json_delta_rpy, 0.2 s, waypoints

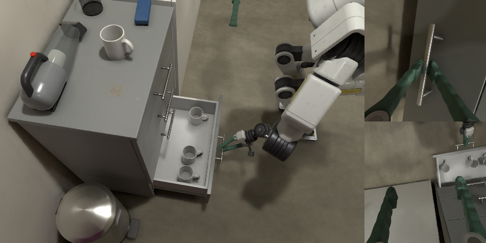R 524 18 773, -3 0 -100, 0 100 0, 124. L 465 359 168, 71 20 -67, 69 0 73, 10. Camera 567 977 1521, 9 -48 -87, -98 -17 -1

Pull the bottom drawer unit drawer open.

{"right": {"position": {"x": -0.3, "y": -0.4, "z": 0.2}, "rotation": {"roll": 0.0, "pitch": -0.2, "yaw": 0.0}}, "left": {"position": {"x": -0.6, "y": -1.3, "z": 1.0}, "rotation": {"roll": 0.0, "pitch": 0.1, "yaw": 0.0}, "grip": 0.26}}
